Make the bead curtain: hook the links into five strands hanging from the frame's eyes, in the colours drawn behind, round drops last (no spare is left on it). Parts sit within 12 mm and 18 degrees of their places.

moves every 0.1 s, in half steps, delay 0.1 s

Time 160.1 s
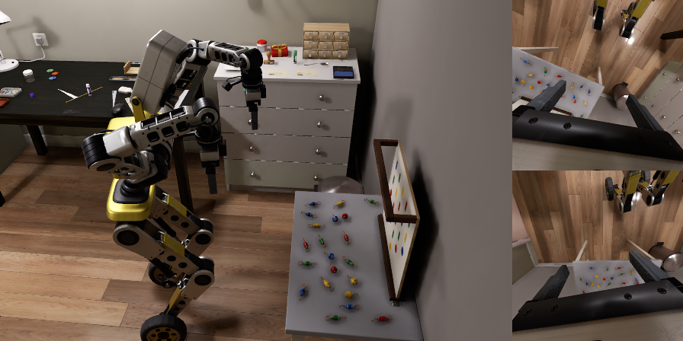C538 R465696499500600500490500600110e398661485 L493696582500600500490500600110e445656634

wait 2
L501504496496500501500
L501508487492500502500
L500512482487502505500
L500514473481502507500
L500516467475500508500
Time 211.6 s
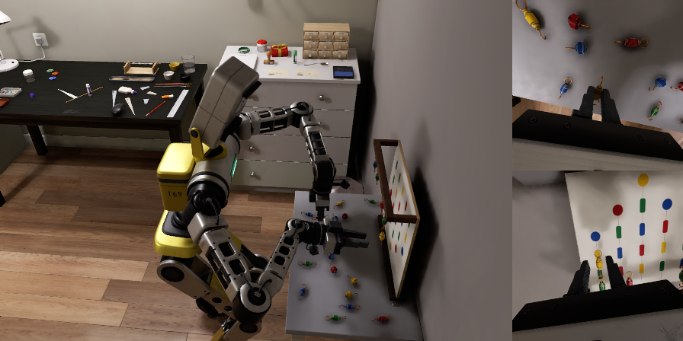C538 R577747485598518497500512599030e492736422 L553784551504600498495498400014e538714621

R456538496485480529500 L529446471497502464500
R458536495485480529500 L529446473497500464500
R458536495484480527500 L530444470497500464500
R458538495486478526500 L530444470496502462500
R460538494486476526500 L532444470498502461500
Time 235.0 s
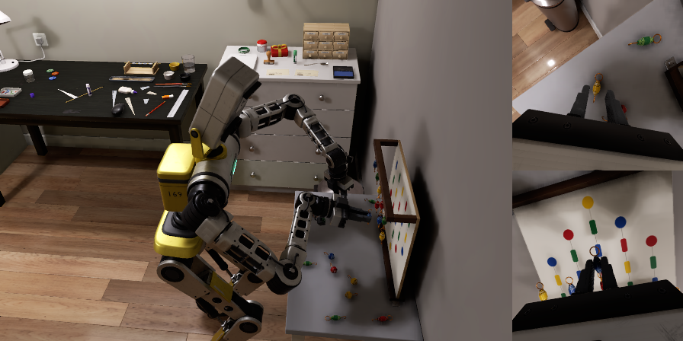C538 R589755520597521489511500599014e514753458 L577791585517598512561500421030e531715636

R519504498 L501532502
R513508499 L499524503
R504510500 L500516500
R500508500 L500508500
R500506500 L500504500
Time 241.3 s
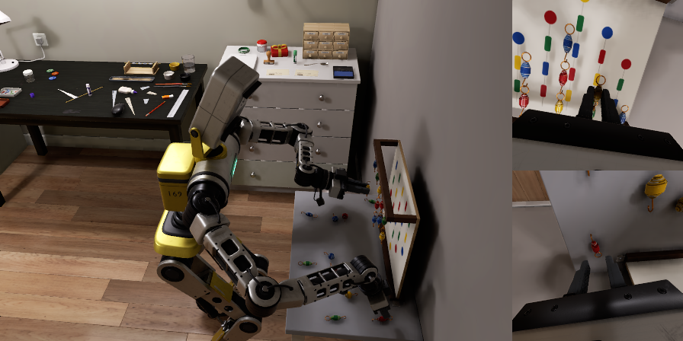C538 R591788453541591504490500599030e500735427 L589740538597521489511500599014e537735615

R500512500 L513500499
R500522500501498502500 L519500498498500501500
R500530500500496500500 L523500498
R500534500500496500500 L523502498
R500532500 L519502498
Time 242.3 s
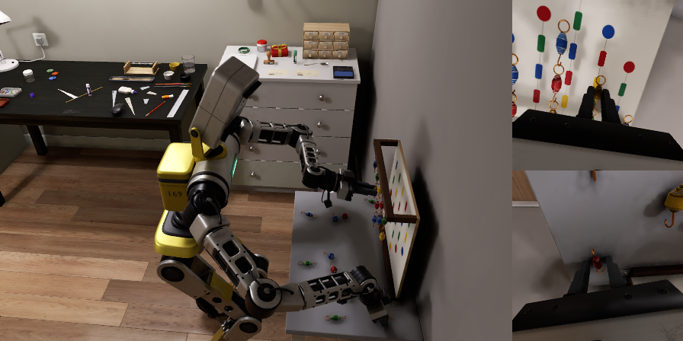C538 R591798453540591505487500599030e500739429 L596741537597521489511501599014e537736615

hold
R500500500500500500481 L500500500500500500516
hold
hold
R500500500500500500495
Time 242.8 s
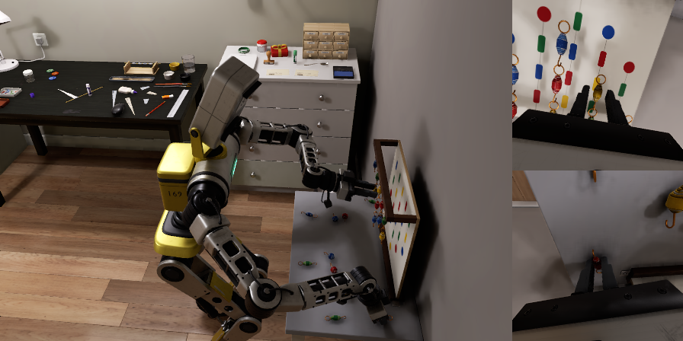C538 R591798453540591505487500599014e500739429 L596741537597521489511501599030e537736615

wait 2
R500488500499496498500 L489500501501500502500
R500472500497492497500 L476504505503502505500e501492506
R498456505491486495500 L465512519505504511500
R495452513489478494500 L461522536506506517500
R491460524485472492500 L473538556507510525500
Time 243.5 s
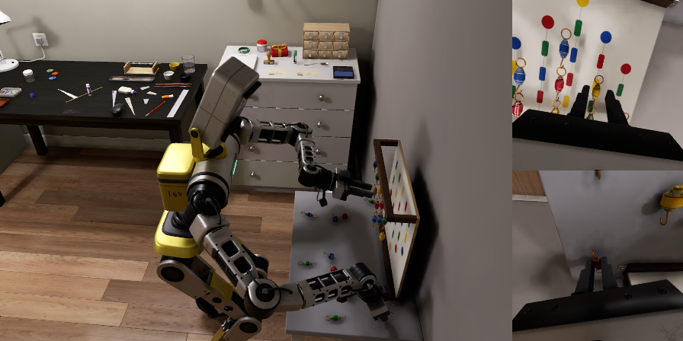C538 R591793453542591505481503598014e499737428 L591743539596525488512499599030e536735617

R487474533484470490500 L491552570510512531500
R484482541482470489500 L505562577510514531500e457484584
R485482540480470490500 L515566575510514531500e457478577
R485480540481470491500 L524566575510514531500e458478566
R487482539481470491500 L527566573510516531500e463480553
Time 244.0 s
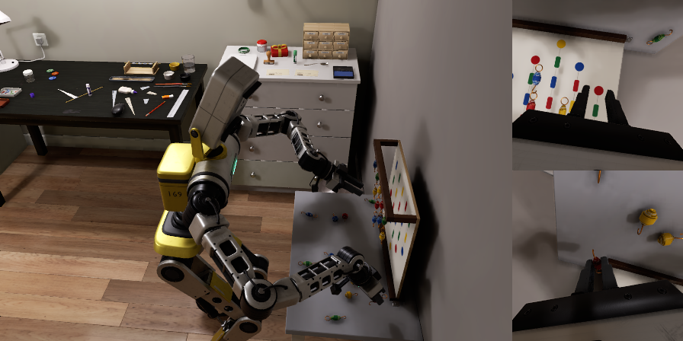C538 R587785462549587503456522587014e497735425 L589757557584551481524495597030e527732638

R489482538480470490500 L531566572509516529500e470482540
R489484538480470490500 L536566569506514528500e480482527
R492484539480470490500 L544564566506514528500e493488510
R494482538478470490500 L546562562507514525500e504492498
R494484538479472492500 L546558551506514522500
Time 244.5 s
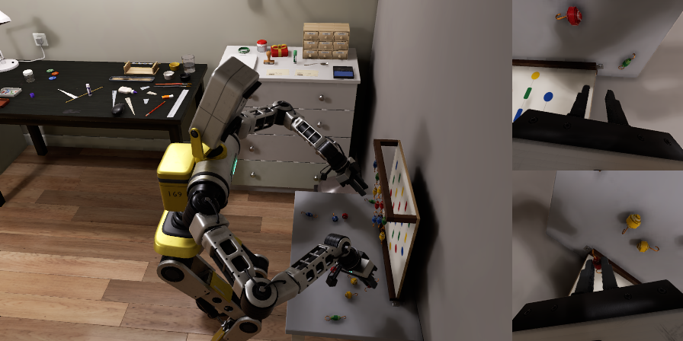C538 R584780473557582502437542566014e498733425 L599775576564573475539497592030e520727647

R494484538479472492500 L544548542504512518500
R494484538476472491500 L534536531504508514500
R496482539475474489500e518488509 L523524520504506509500
R496484539476474491500 L511514510503502505500
R497484537474474492500 L506506504
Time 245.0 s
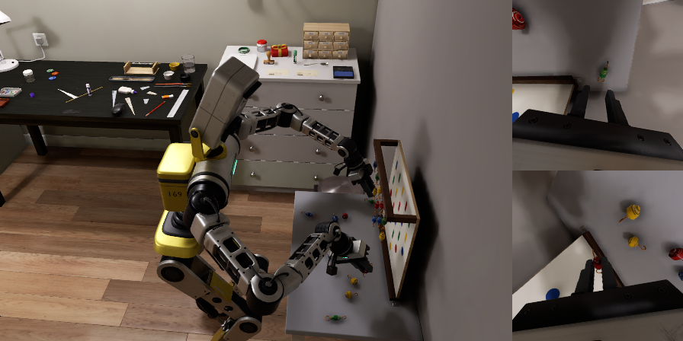C538 R582775483563577500428559536014e502732427 L609786587550582473548500588030e524728643

R497486537474474492500 L503502501
R500484538474474492500 L501502502
R498484538474474492500
R498484538473476490500
R500486538472476491500
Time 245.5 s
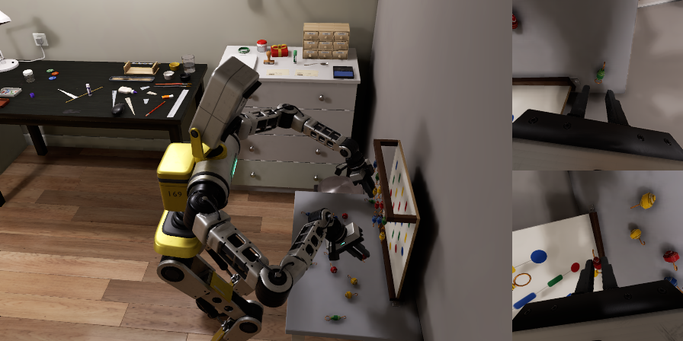C538 R581771494570572498428570502014e508729432 L610787587549583473548500588030e524728642

R500486538472476493500
R500484538472476493500
R500484538472476493500
R500486538471478494500
R502486537470478492500
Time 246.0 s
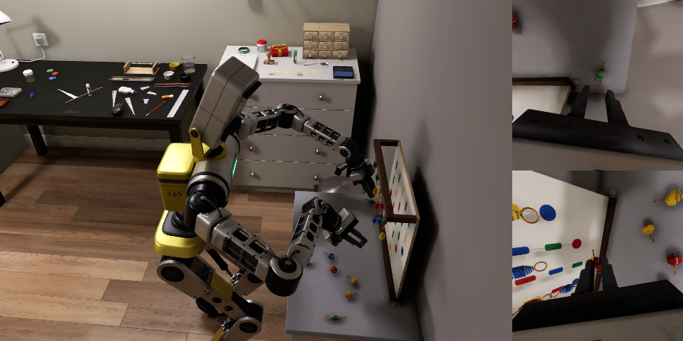C538 R581767504575566496437571468014e514727439 L610787587549583473547500588030e524728642

R503484536470478492500
R502486537471480494500
R502486539471480494500
R504486538470480492500e524476537
R506486537468480493500
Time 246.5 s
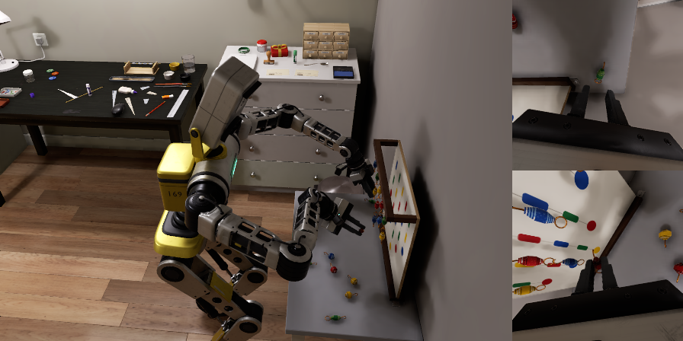C538 R582763514581559494451561437014e521723448 L610787587549583473547500588030e524728642

R506486537468482493500
R506486537469482495500
R508486536469482495500
R510488535468482493500
R511488537468484493500
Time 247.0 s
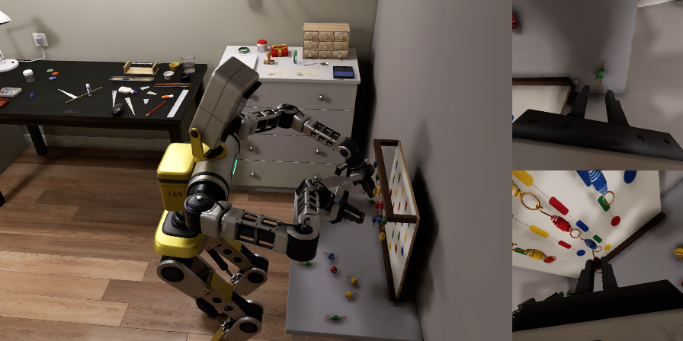C538 R584759524585552492468541414014e527716458 L610787587549583473547500588030e524728642

R511488537466484494500
R512488536467484495500
R513490533469486495500
R512490530471488496500
R510492522479490497500
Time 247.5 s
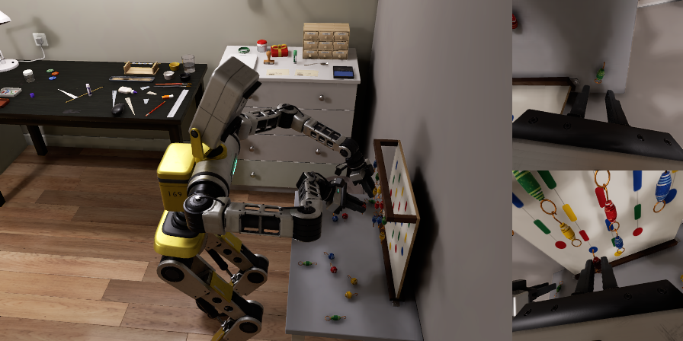C538 R587756534589544491483513402014e530711471 L610787587549583473547500588030e524728642

R508496516486492498500
R504498509491496500500
R500498504496498500500
hold
R500500500
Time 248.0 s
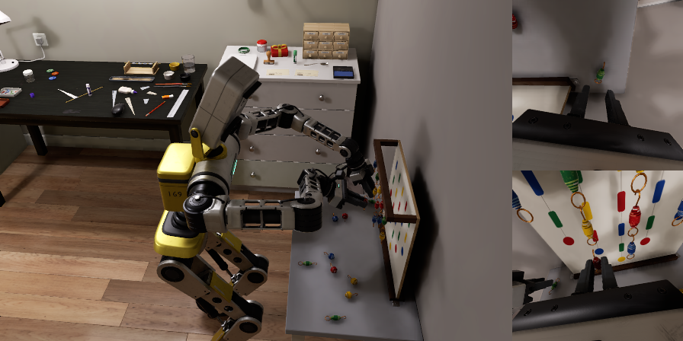C538 R588755538591541490489500401014e531709475 L610787587549583473547500588030e524728642

hold
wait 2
R506500499 L500506500
R513500499 L500512500
R520500500 L500522500500502500500
R523500498 L500530500
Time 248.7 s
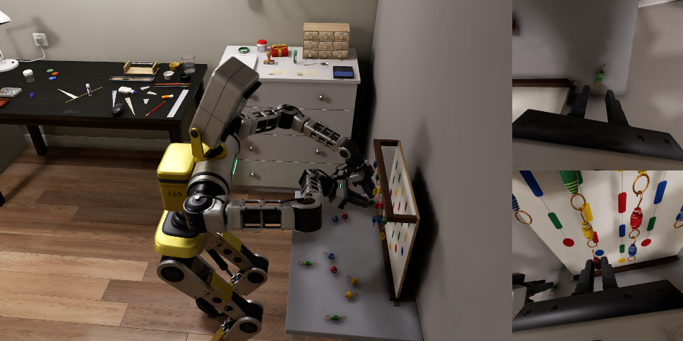C538 R590755538591541490489500401014e531709475 L610789587549583473548500588030e524729642

R523502498 L500534500
R521504497 L500532500
R513508499 L500524500
R503510501 L500516500
R500508500 L500508500
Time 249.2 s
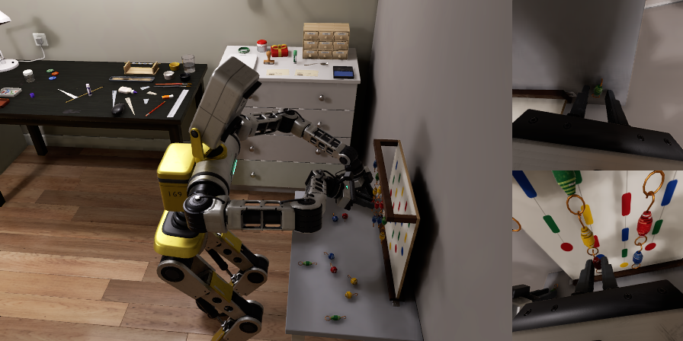C538 R595756537591541490489500401014e531710476 L610797587549583473548500588030e524732640

R500504500 L500504500
R500502500
R500500500500500500516 L500500500501500502481
R500500500
L500500500500500500500
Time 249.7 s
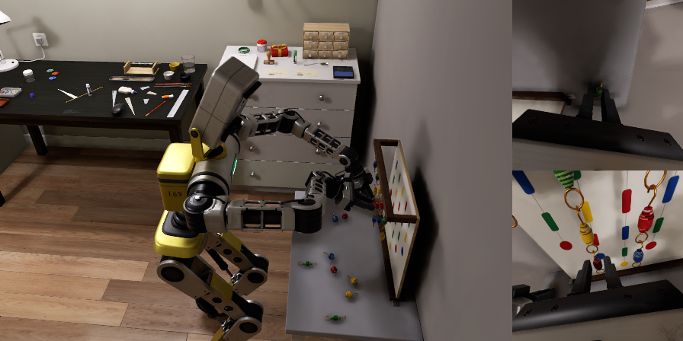C538 R595757537591541490489500401030e531711476 L610798587549583473548500588014e525733640

hold
L500500500500500500495
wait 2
R487500501499500503500 L500488500501504497500
R473502499498500505500e499488498 L499474498505508496500
R457510483500500513500 L498460496510512493500
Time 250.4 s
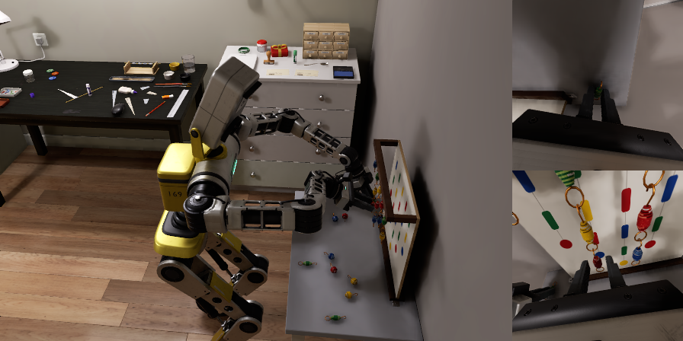C538 R593757537590542490489500401030e531711476 L610796587549583473550499587014e524733640

R448520458499498522500 L496454491513518490500
R448530431501498530500 L490466483516524488500
R452536414501498535500 L486482474518526487500
R455540404500496538500 L484492470520528486500
R456538401500496538500 L483492468521528484500
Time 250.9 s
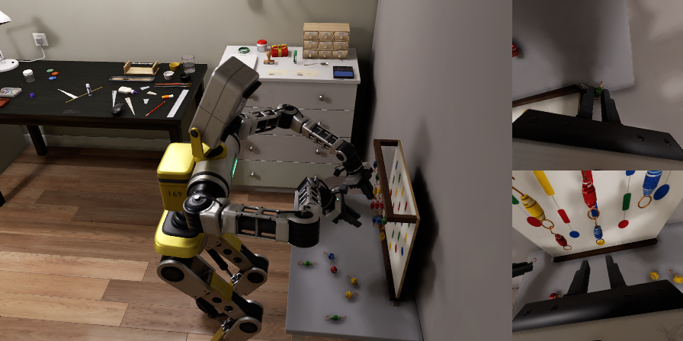C538 R580764521577563492492497400030e527708461 L607788583552581475565481574014e524729642

R456538401500496538500 L483492468521528484500
R457538403500496538500 L486492469522526485500e508488494
R459538402501496539500 L486492469522526485500
R461538401501494539500 L486492469523526487500
R461536401500494538500e441494439 L486492469523526487500
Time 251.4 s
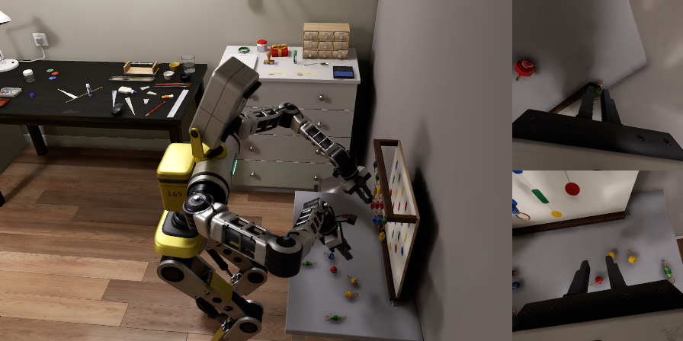C538 R569774495551586495497496400030e513707436 L603786574558578477577458549014e525727641

R461536401500496538500 L488490468522526485500
R463534402502496539500 L488492468523526487500
R465534401502494539500 L488492468523526487500
R470532406503494536500 L487492471523526487500
R474528415502494532500 L488492470523526487500
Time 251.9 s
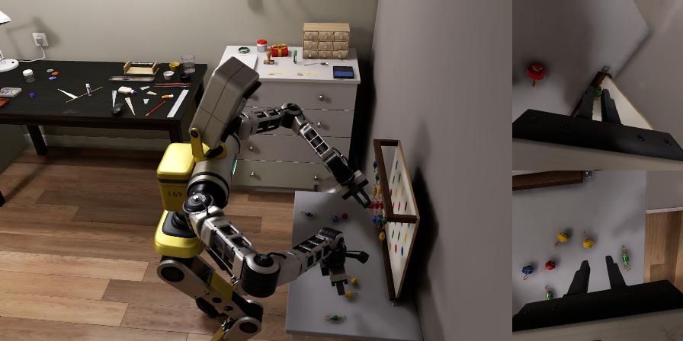C538 R559784468518598499504498400030e499708423 L599783566562576479578441518014e528725638

R481520436500496524500 L488492470525524486500
R486514456501496517500 L488492470525524486500
R493508475500498509500 L488490468525524488500
R497504488500500504500 L489490467525524488500
R500502496 L490492469525524488500
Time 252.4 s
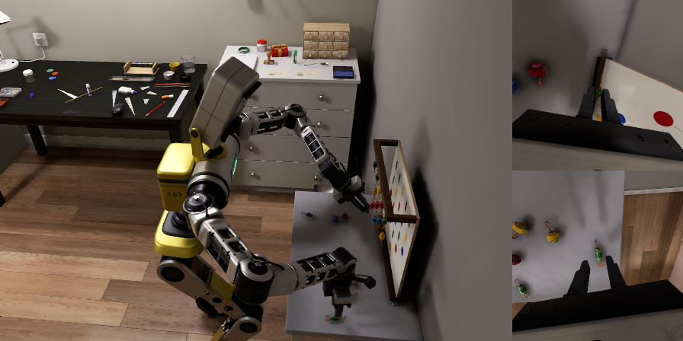C538 R555788454501600500507500400030e495711420 L596781557566573481571431485014e532723633

L488492470525524488500
L488492468525524488500
L489492467527524487500e517478470
Re503492501 L490490469527524487500e517476470
L490490469527522487500e514484469
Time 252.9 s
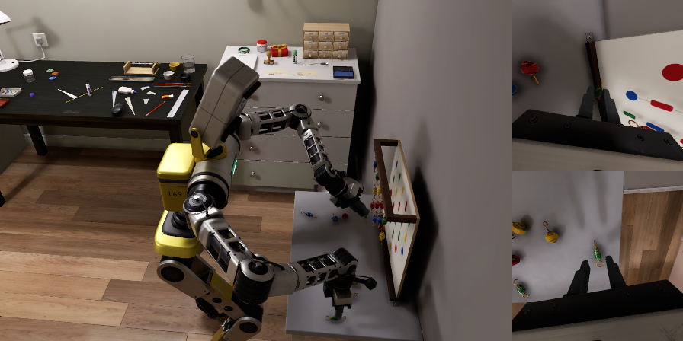C538 R555788454500600500507500400030e495711420 L593779549570569483556432453014e536720626

L490492469528522489500
L490492469528522489500
L490492469528522489500
L490492469528522489500
L490490469528522489500
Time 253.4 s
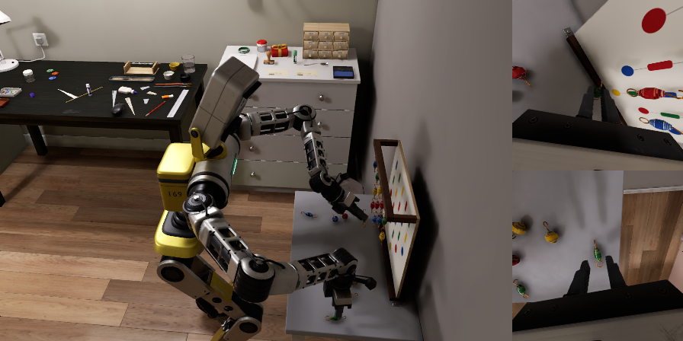C538 R555788454500600500507500400030e495710420 L591776540574565485536443426014e540715616

L490490469528520489500
L492490468528520489500
L492492468529520491500
L492492468529520491500
L494492468531520490500
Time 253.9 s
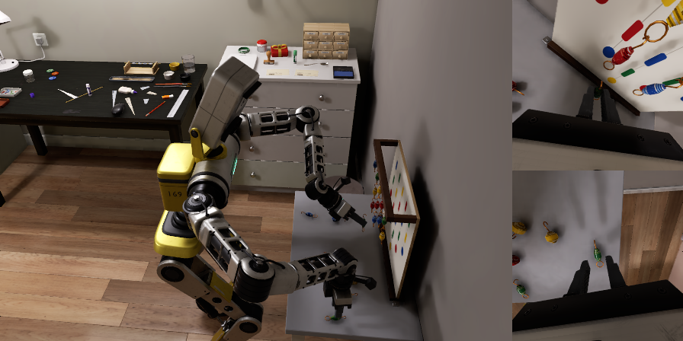C538 R555788454500600500507500400030e495710420 L588774532578561488514463408014e542711606

L494492468531520490500
L495490469529520491500e500474452
L494492472529518491500e498474453
L495492474525516493500e498484461
L497494479520512495500
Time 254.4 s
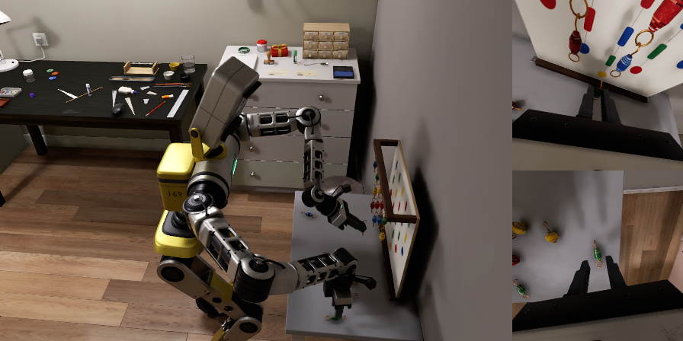C538 R555788454500600500507500400030e495710420 L586771524581558490495490401014e542705593

L498496486514508496500
L498498492507504497500
L500498496504502498500
hold
hold
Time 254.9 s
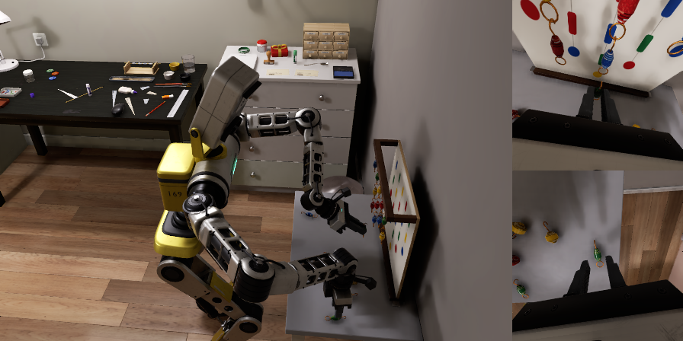C538 R555788454500600500507500400030e495710420 L586770521582556491489500401014e542703588

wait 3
L504500500
L513500499
L519502498
L522502496
L523502498
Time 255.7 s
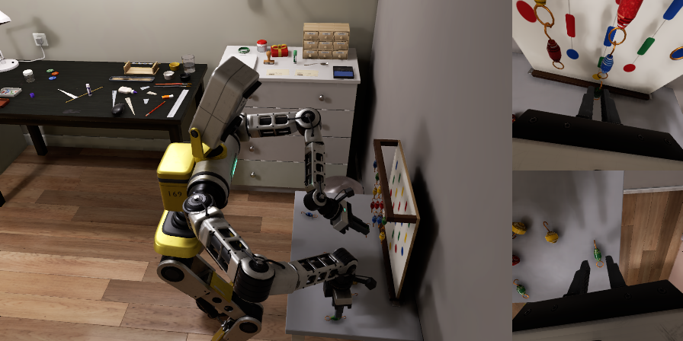C538 R555788454500600500507500400030e495710420 L589771520582556491489500401014e542704588

L521504497
L513506499
L504508500
L500508500
L499506498500500500516
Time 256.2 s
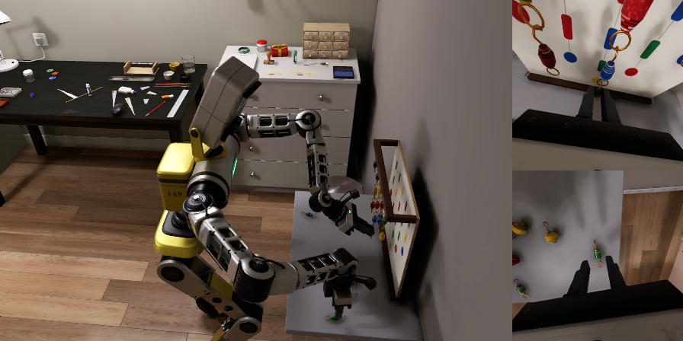C538 R555788454500600500507500400030e495710420 L593772520582556491489500401014e542705587

hold
L500500500
hold
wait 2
L487500501501500502500
L473502504501500506500
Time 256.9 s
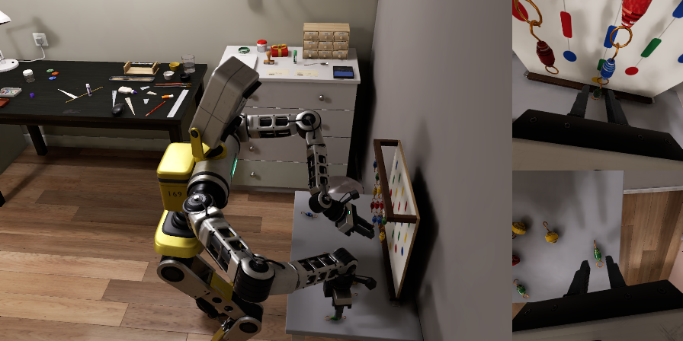C538 R555788454500600500507500400030e495710420 L593773520582556491489500401030e542706587

L453506500500500513500
L437510496501500522500
L428516492503498530500
L426522488503498534500
L426526484502498537500
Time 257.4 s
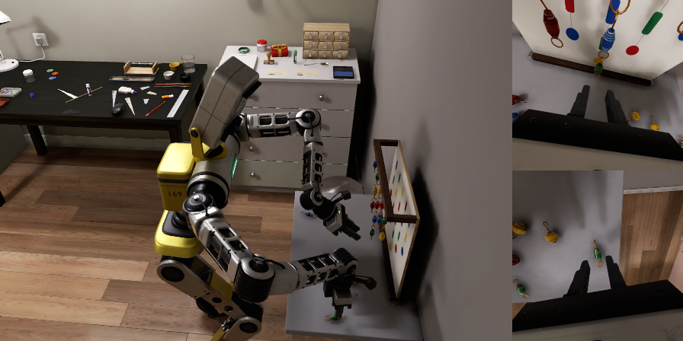C538 R555788454500600500507500400030e495710420 L579775519573568492490499401030e542704588

L428524483502498537500e499500487
L431522484503498536500e499506483
L432522483503498536500e500514485
L433522485502498539500
L435520484502498539500
